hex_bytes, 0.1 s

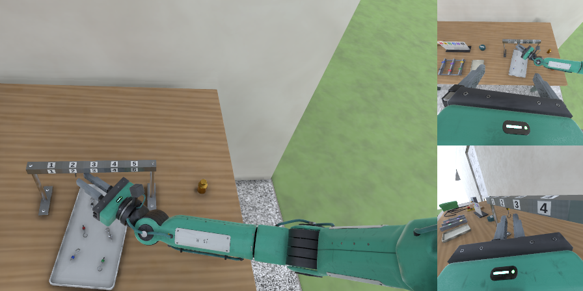R -210 779 484, -86 -10 49, 50 0 87, 14. L -217 443 102, -12 63 77, 99 14 4, 110. Camera 902, 13 77 63, 99 -16 0

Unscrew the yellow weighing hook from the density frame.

7F482080A8C67F881DDF5801800801800800800000
